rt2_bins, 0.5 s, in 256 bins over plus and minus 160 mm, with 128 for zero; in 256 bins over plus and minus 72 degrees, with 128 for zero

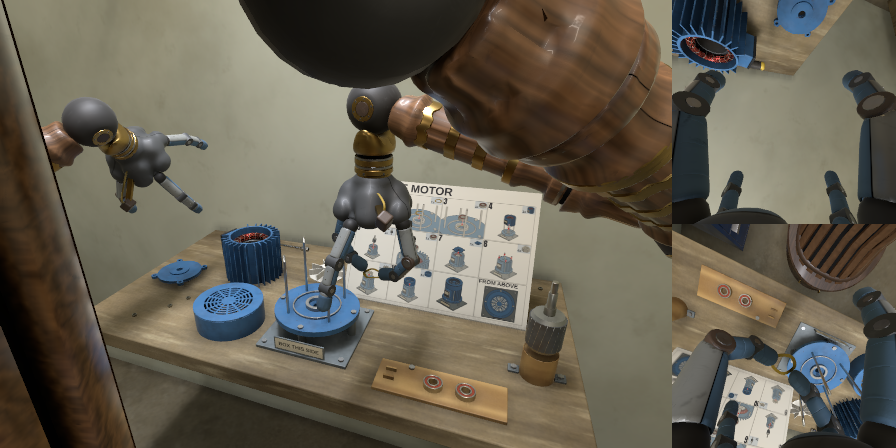R 461 -134 210, 0 0 -100, 34 94 0, 27, tips 0 -24 162, 121 0 174, 0 22 162, -121 0 174. L 579 411 304, 77 27 -57, -61 54 -58, 195, tips 0 110 179, 110 0 179, 0 -110 179, -110 0 179. Base. Camera -138 -316 569, 85 35 -39, 37 -93 -2

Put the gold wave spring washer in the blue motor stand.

0 176 222 129 128 128 157 239 128 128 128 128 128 128 128 128 128 128 128 128 128 129 128 128 128 128 0 128 128 128 128 128 128 128 128 128 128 128 128 128 128 128
